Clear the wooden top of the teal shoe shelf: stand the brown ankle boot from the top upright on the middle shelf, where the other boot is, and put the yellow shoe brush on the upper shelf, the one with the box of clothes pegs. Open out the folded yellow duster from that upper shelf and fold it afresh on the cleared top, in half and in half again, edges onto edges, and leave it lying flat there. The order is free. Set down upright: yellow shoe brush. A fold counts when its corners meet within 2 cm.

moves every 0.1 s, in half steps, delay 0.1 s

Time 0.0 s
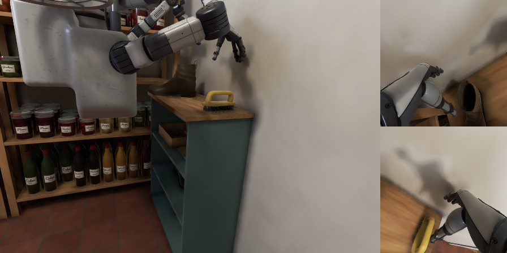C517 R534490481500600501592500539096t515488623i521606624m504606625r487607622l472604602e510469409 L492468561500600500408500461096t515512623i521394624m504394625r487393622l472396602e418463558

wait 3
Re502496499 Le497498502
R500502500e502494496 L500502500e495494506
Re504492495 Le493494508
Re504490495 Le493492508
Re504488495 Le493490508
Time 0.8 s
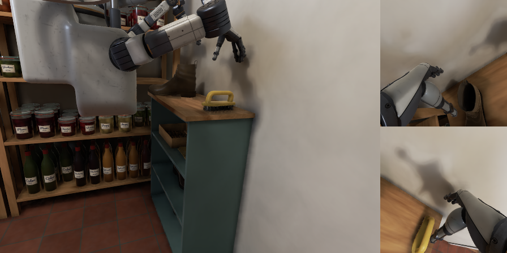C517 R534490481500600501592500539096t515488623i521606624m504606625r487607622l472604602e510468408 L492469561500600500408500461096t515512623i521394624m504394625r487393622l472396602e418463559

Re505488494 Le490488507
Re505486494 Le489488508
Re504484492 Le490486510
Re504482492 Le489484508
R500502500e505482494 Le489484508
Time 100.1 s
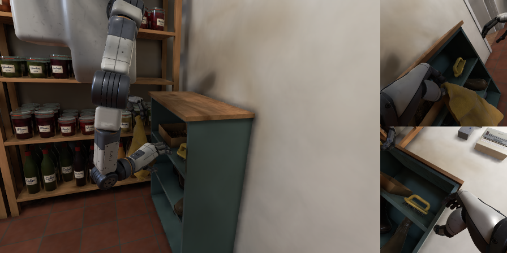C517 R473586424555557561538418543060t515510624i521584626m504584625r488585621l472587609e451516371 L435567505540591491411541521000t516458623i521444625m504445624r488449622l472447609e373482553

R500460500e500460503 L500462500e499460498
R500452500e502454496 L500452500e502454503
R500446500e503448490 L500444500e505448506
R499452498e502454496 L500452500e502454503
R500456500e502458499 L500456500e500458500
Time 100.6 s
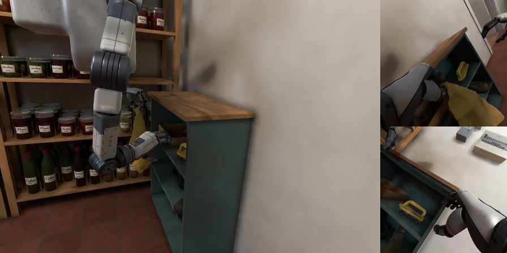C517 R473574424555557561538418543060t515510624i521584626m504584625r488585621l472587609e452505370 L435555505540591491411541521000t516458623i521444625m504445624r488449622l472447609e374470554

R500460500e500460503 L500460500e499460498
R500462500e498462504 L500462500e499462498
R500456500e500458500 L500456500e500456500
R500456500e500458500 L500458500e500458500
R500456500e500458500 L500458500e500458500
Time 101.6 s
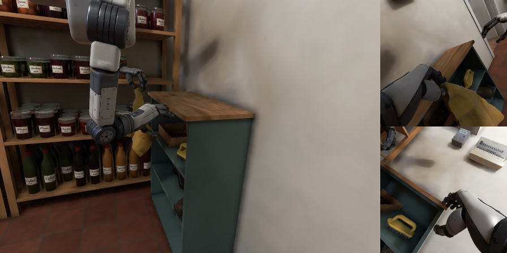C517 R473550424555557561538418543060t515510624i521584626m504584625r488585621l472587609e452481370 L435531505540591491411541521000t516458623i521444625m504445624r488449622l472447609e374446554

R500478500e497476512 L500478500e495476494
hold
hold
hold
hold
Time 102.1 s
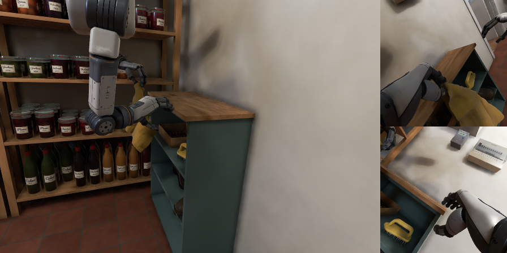C517 R473545424555557561538418543060t515510624i521584626m504584625r488585621l472587609e451476372 L435526505540591491411541521000t516458623i521444625m504445624r488449622l472447609e373441553

hold
hold
hold
L502498503500496500500
L506498508500492500500
L511498515501484502500
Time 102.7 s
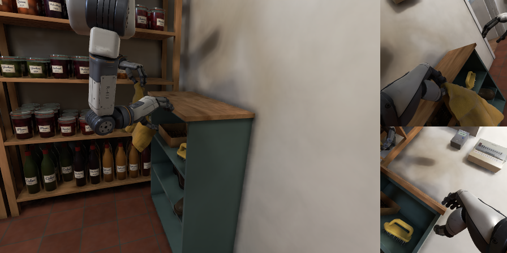C517 R473545424555557561538418543060t515510624i521584626m504584625r488585621l472587609e451476372 L435526505540591491411541520000t516458623i521444625m504445624r488449622l472447609e373441553

L515498521500478503500
L519496526500472503500
L520496527501468504500e499510496
L521498529501466504500
L521498532501466504500
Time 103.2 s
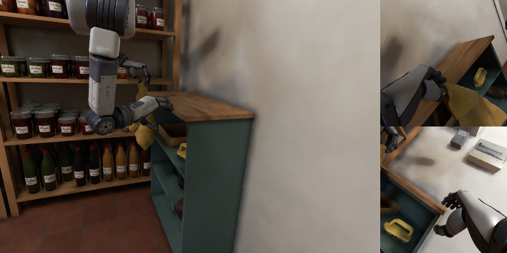C517 R473545424555557561538418543060t515510624i521584626m504584625r488585621l472587609e451475372 L440526511538592500408538499000t516458623i521444625m504445624r488449622l472447609e372443551

L521496532501466504500
L523498528501468504500
L531498522501474504500
L538498515502480503500
L547500503
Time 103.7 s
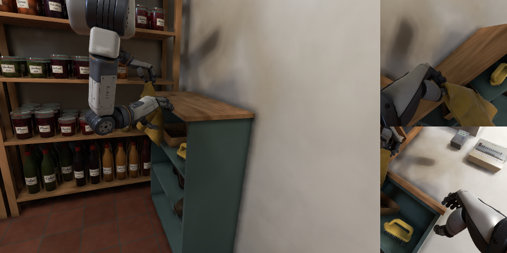C517 R473545424555557561538418543060t515510624i521584626m504584625r488585621l472587609e451475372 L446525519532594510410534472000t515458623i521444625m504445624r488449622l472447609e370448547

L557502493503500500500
L568502485504506502500
L573502481504510502500
L573502479504512499500
L573502479504510499500
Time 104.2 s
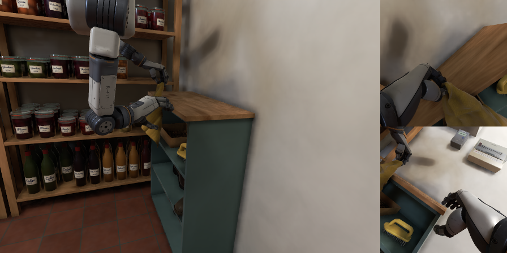C517 R473545424555557561538418543060t515510624i521584626m504584625r488585621l472587609e451475372 L462526517531594513410533473000t515458623i521444625m504445624r488449622l472447609e374462542

L572502477504508499500
L573502479504508499500
L571504478507508500500
L570504477509510499500
L566506472510514500500
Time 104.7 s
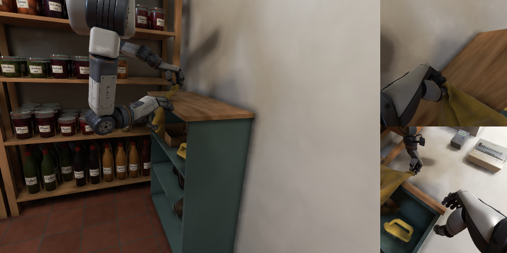C517 R473545424555557561538418543060t515510624i521584626m504584625r488585621l472587609e451475371 L482527511532593516408535482000t515458623i521444625m504445624r488449622l472447609e388476536

L564508468513516501500
L559508469516518501500
L558508468516520501500
L555510467516522501500
L557510466516522501500
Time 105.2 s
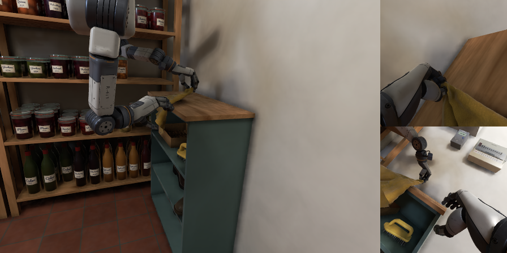C517 R473545424555557561538418543060t515510624i521584626m504584625r488585621l472587609e451475371 L500529503535591523406535502000t515458623i521444625m504445624r488449622l472447609e404483532

L557510466516520498500
L557510466516520498500
L554510468514520499500
L550510471513520498500
L547512476515520497500
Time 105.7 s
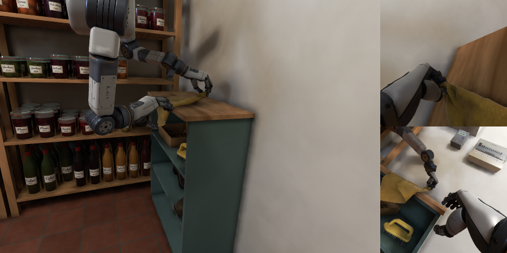C517 R473545424555557561538418543060t515510624i521584626m504584625r488585621l472587609e451475371 L515532494540587529409533525000t516458623i521444625m504445624r488449622l472447609e420485527

L542512479516522495500
L533510484514518495500
L525510487511514495500
L516508491508506494500
L511504495506500495500
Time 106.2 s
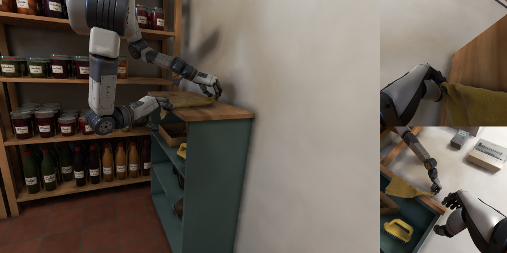C517 R473545424555557561538418543060t515510624i521584626m504584625r488585621l472587609e451475372 L526535489549581533416532545000t516458623i521444625m504445624r488449622l472447609e430484524

hold
L500500500500500497500
hold
L500502500500500500500
Le496504495
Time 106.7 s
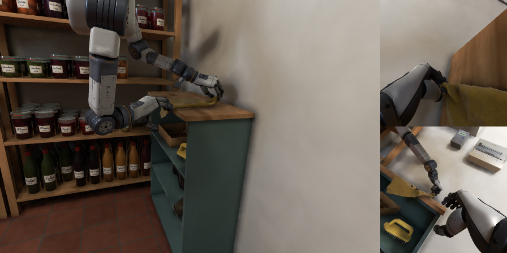C517 R473545424555557561538418543060t515510624i521584626m504584625r488585621l472587609e451475372 L527535488551579535418533546000t516458623i521444625m504445624r488449622l472447609e430485522

hold
hold
hold
hold
hold
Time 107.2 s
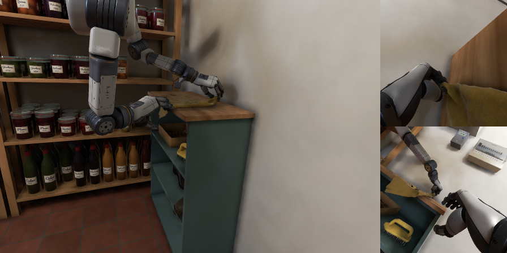C517 R473545424555557561538418543060t515510624i521584626m504584625r488585621l472587609e451475371 L528535488551579535417533546000t516458623i521444625m504445624r488449622l472447609e430486521

hold
hold
R497498512500502500500t500505500i500496500m500495500r500495500l500495500
R494494526498502501500 L500500500502502499500
R490492547498504504500t500504500i500496500 L500500503503510498500
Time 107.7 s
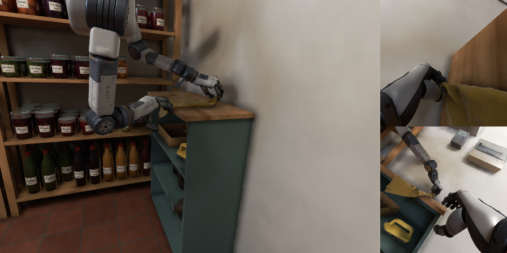C517 R472545425555557561538418543059t515510624i521584626m504584625r488584621l472586609e451476371 L528535488551579535417533546000t516458623i521444625m504445624r488449622l472447609e430486521

R486490565496506505500t500504500i500499500m500499500 L500500503504518499500
R481486583494506505500t500507500i500497500m500499500 L498500501506524498500
R480484594494508505500t500500501i500499500 L498500501506528495500
R483484589496506505500t500498500 L498500501506530495500
R486484579498504504500e488518524 L500500503505530494500
